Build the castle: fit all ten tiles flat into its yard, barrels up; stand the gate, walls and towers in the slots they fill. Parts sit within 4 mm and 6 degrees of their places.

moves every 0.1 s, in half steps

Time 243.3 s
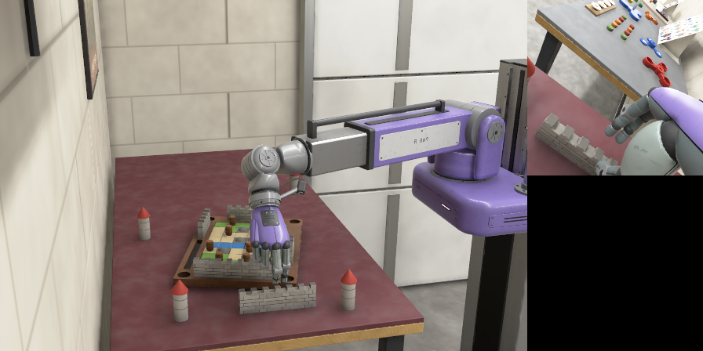C518 R511649539500600500517500402029t515525622i524569623m506570622r491532578l481532570e525599579

hold
R500510502
R500524502
R501528502
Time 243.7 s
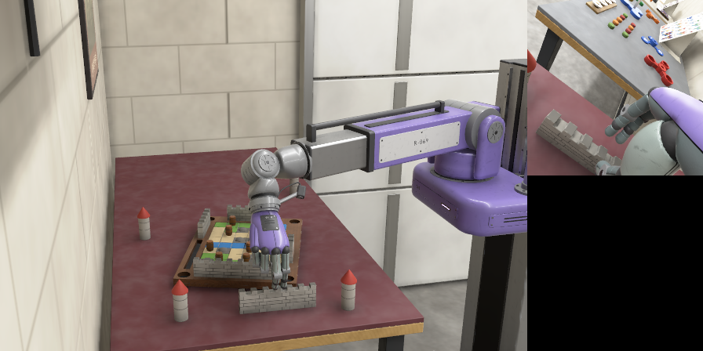C518 R511653539500600500517500402029t515525622i524569623m506570622r491532578l481532570e525601579

R501526502
R501526502
R500526502t500501500i500499500
R501520502t500505500i500496500m500496500
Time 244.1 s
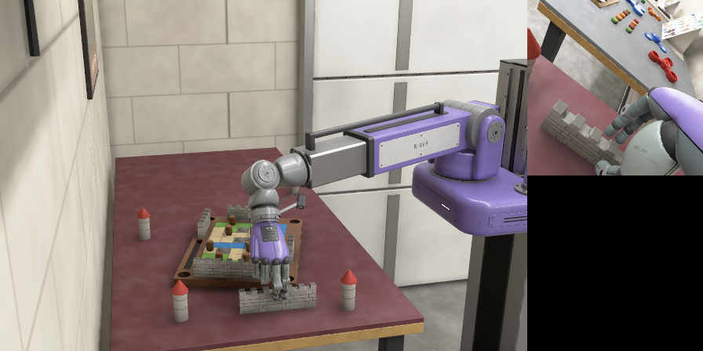C518 R511658539500600500517500401029t515526622i524569623m506570622r491532578l481532570e525606579

R501514502
R501508502i500495500
Rt500504500i500495500m500496501
Rt500504500i500495499
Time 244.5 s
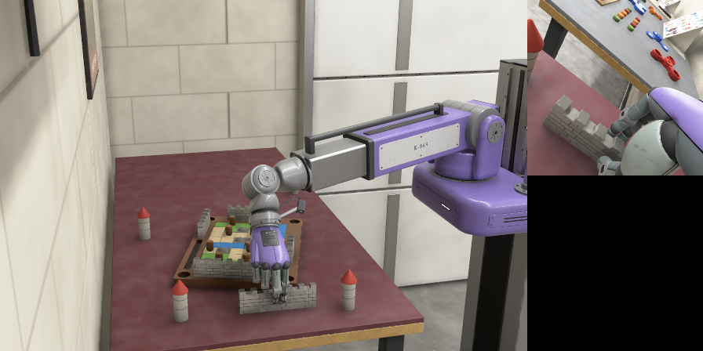C518 R511660539500600500517500401018t515531622i524563623m506565623r491532578l481532570e525608579

Ri500495499m500496500
Rt500504500m500494499
Rt500504500i500501500
Rt500499500i500504501m500495500
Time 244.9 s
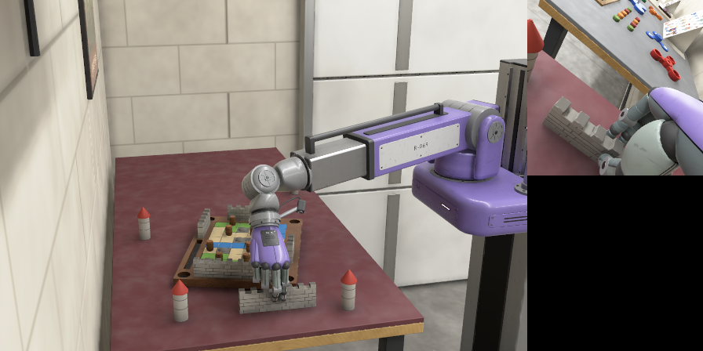C518 R511660539500600500517500401012t515534622i524561622m506560623r491532578l481532570e525608579

Rt500503499i500501501m500499500
Rt501511495i499496499m500495497r500499497l501500498
R500494502t502520492i498491498m500492496r500499496l502499496
R501484502t502520492i498491498m499490495r500499496
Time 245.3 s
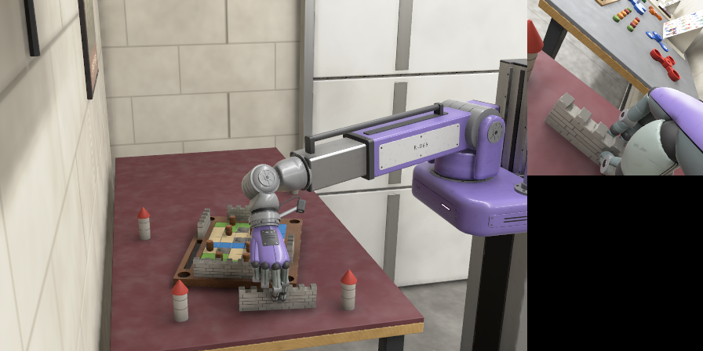C518 R511660539500600500517500401009t516536621i523561623m507560623r491531576l482531567e525608579

R499466506500504500500r500499496l502500496
R493450511502512500500i499490497m499489495r500499496l502500496
R482442523504526501500r500499496
R469438536506542501500r500499496l501499496
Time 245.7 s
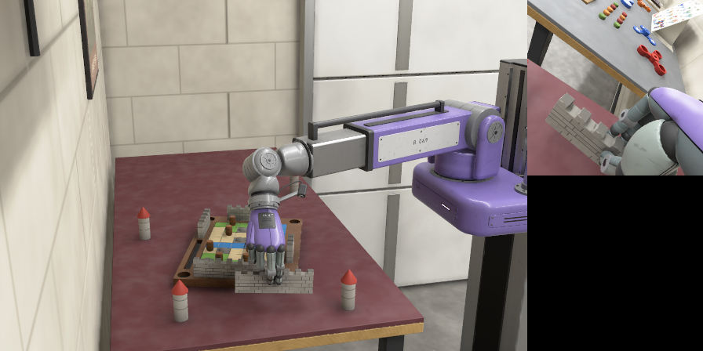C518 R509650542500600502505502400009t516536621i523561622m506559622r492530572l484531563e525600581

R457442550506554501500r500499496l500499496
R447448559508558502500
R441454566508560502500t501518493i499491498r500499496l500500498
R436460569508560502500r500499496l500501498
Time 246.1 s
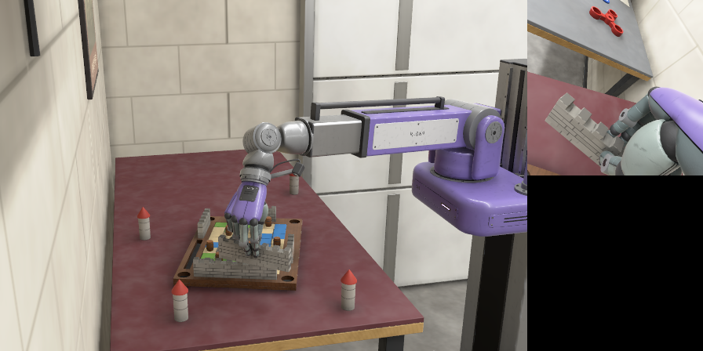C518 R499641552501600506469506405009t516536621i523561622m506559622r492529569l483530559e526590589

R435466573508560502500
R431472576510560500500r500500496
R431478576511560498500
R428484578509560498500
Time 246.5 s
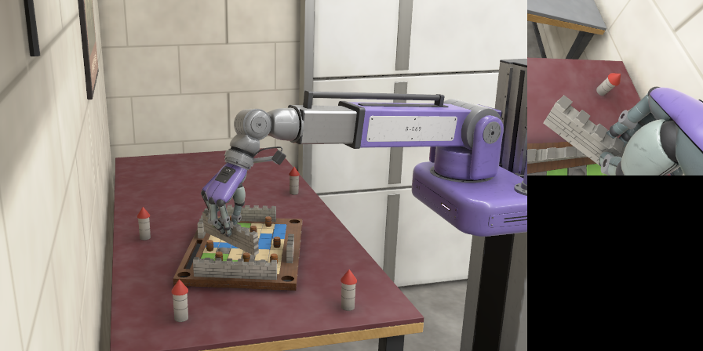C518 R484635569506599511430512430009t515536622i524560622m506559622r492528565l483531557e522585595

R431490576509560498500
R431496576509560496500
R436506571507560496500
R438514570507560496500
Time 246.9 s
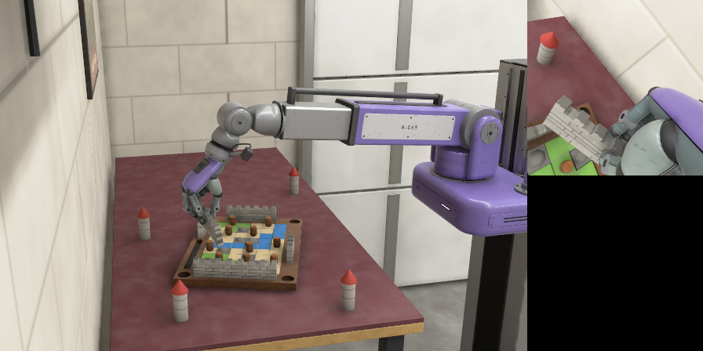C518 R471635584515598511408518466009t515536622i524560622m506559622r492528565l483531557e512583599

R444526565507560496500
R450538554505556495500
R461550542505548495500
R477556527503532497500
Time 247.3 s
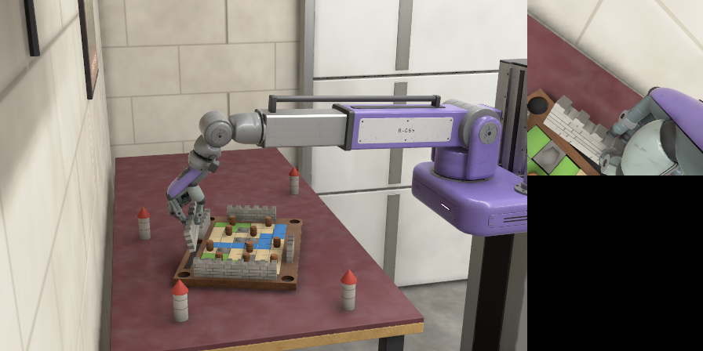C518 R461643593522597508403522501009t515536622i524560622m506559622r492528565l483531557e502588601

R490554516502516499500
R498540508
R501522502
R502508500
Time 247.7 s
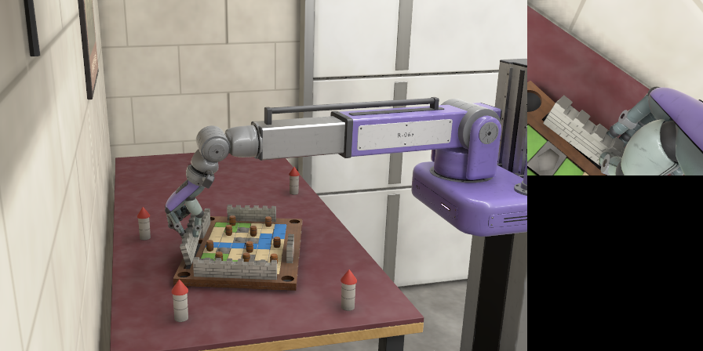C518 R461651595523597507403523505009t515536622i524560622m506559622r492528565l483531557e500596601

hold
hold
hold
R501502502497498503500
R503506503494496507500
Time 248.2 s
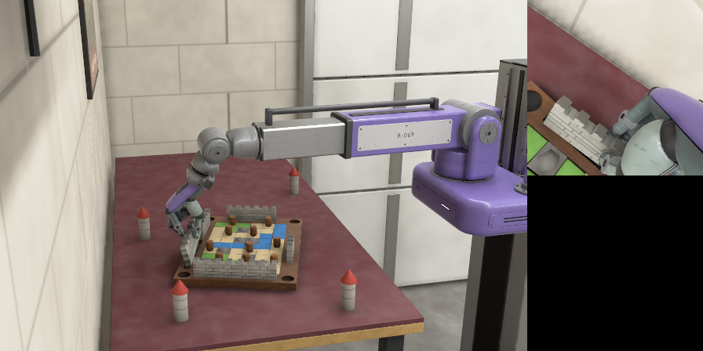C518 R461652594522597507402521504009t515536622i524560622m506559622r492528565l483531557e501596601

R503508503495498505500
R503506503
R499504504498506500500
R499500504500512502500
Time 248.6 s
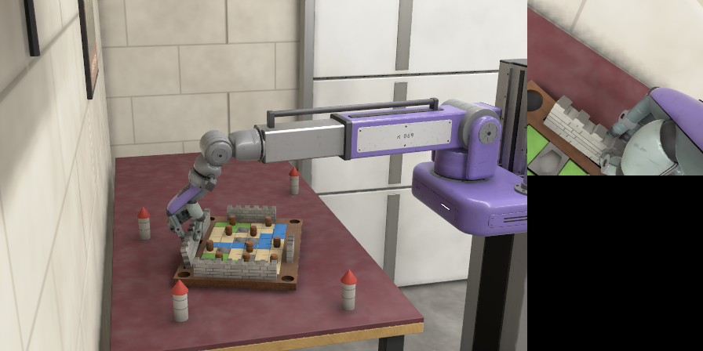C518 R461653595520598504402520506009t515536622i524560622m506559622r492528565l483531557e502598603

R501500504501514506500
R504500501501512513500
R509500498502504519500
R514500493502494525500
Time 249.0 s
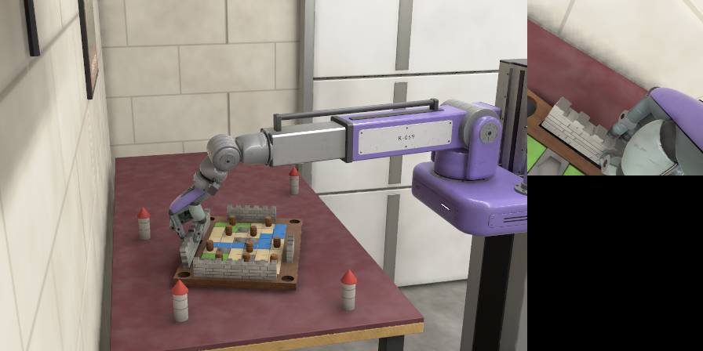C518 R461654594511599504401510511009t515536622i524559622m506559622r492528565l483531557e506600601

R516502493500490525500
R513506497497492520500
R508508502491496510500
R503510505489498504500t503519492i499494498r500501498l501500500
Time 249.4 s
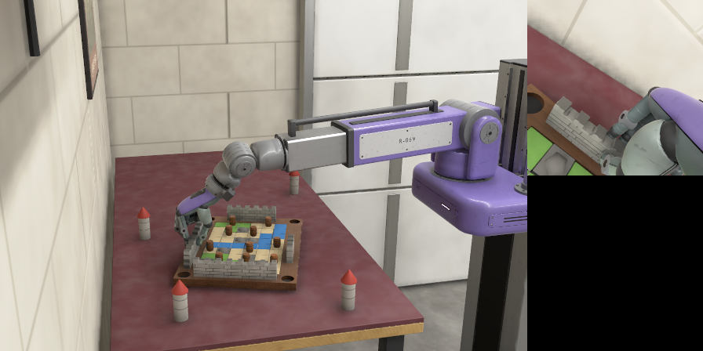C518 R463655594499600503400499507009t515535622i524559622m506559622r492528565l483531557e515604603

R501508506491500502500
R501508506494500501500
R501504504
hold
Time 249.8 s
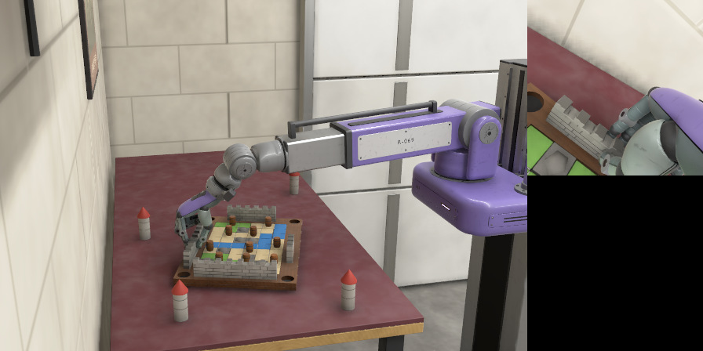C518 R462657594499600498400499506009t515536622i524560622m506559622r492529564l483531556e515606605

R501498502
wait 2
Rt501510497i499496499m500495498r500500499
R501496502t499500500i500499500m499500500r500500501
Rt500499500i500501500m500501500r499500500
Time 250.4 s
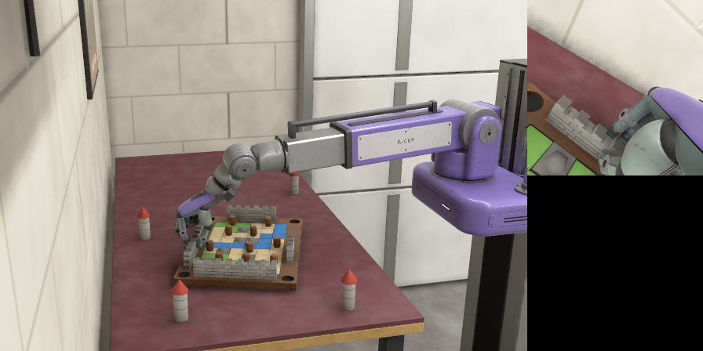C518 R463657595499600498400499506011t515534622i524561622m506560623r492529565l483531556e515606605

Rr500500499
Rt500500499i500501500m500501500r500500499
Rt500499500i500502500
Rt500495500i500505500m500505500r500500501l500500501
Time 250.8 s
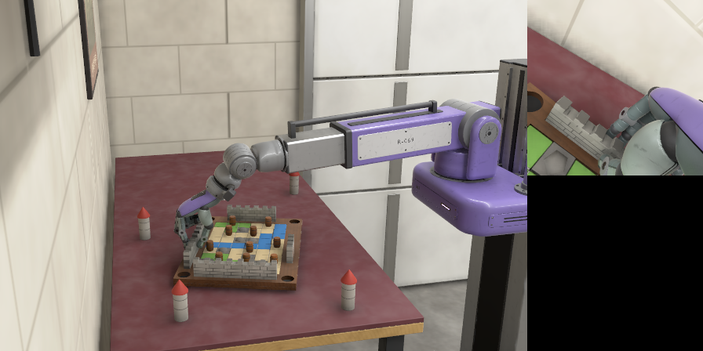C518 R463657595499600498400499506014t515533622i524563622m506562623r492529565l483531556e515605606

Rt500494500i500507500m500506500r500500503l499500502
Rr499501509l499500508
Rl500499509
Ri500500501r499502508l500501510
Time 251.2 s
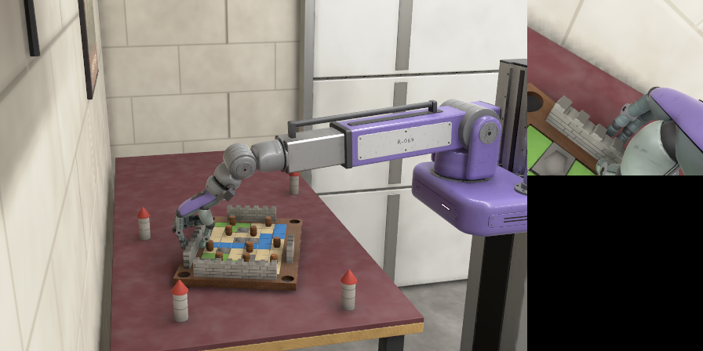C518 R463657595499600498400499506025t515528622i524569622m506567623r492529572l482531563e515605606

R502496500l500502507
R502488500r500501503
R501478502i500499500r500501502
R501464502l500501502
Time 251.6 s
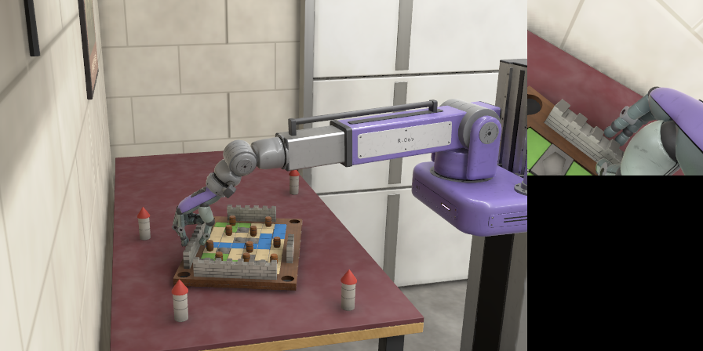C518 R463655595499600498400499506025t515527622i524568623m506567623r492531578l482532569e515604605

R501458502l500500502
R502470500
hold
R500496502
hold
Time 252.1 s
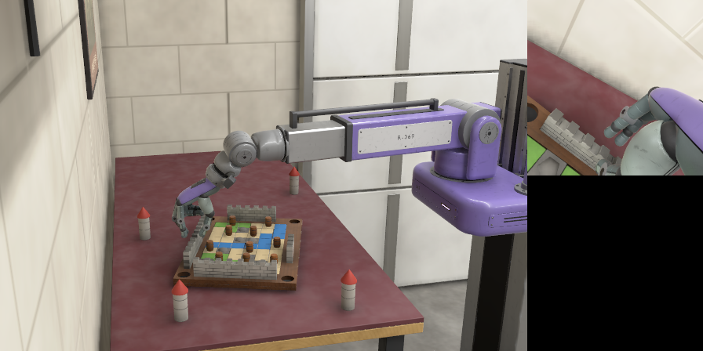C518 R463649595499600498400499506025t515527622i524568623m506567623r491532579l482532571e515599605

hold
Rt500499501i500502500
Rt500491502i499511500m500493497
Rt500478503i497524499m499483488
Rt500470501i496530497m499477477
